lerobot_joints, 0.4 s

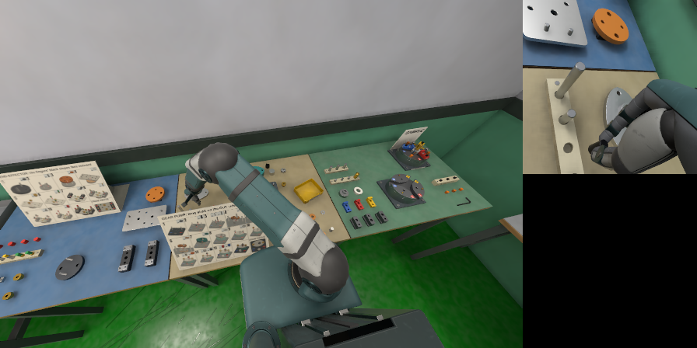R joints -40 58 89 8 0, 507 398 84, -16 -13 -98, 75 63 -21, 0, tips 15 36 124, 16 58 126, 7 44 63. Torso joints 777. Base. Camera 13 159 900, 59 -12 -80, -20 -98 0
{"j1.pos": -40.2, "j2.pos": 57.9, "j3.pos": 89.4, "j4.pos": 7.7, "j5.pos": 0.3, "grip.pos": 0, "thumb_x.pos": 15.0, "thumb_y.pos": 36.1, "thumb_z.pos": 123.9, "index_x.pos": 15.8, "index_y.pos": 57.8, "index_z.pos": 125.6, "middle_x.pos": 6.5, "middle_y.pos": 44.2, "middle_z.pos": 63.2, "t1.pos": 776.7, "forward.pos": 0.0, "left.pos": 0.0, "turn_left.pos": 0.0}

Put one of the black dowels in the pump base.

{"j1.pos": -31.4, "j2.pos": 53.8, "j3.pos": 95.2, "j4.pos": 3.2, "j5.pos": 0.3, "grip.pos": 0, "thumb_x.pos": 16.3, "thumb_y.pos": 47.2, "thumb_z.pos": 120.1, "index_x.pos": 18.0, "index_y.pos": 45.7, "index_z.pos": 120.9, "middle_x.pos": 6.4, "middle_y.pos": 44.2, "middle_z.pos": 63.0, "t1.pos": 776.7, "forward.pos": 0.0, "left.pos": 0.0, "turn_left.pos": 0.0}
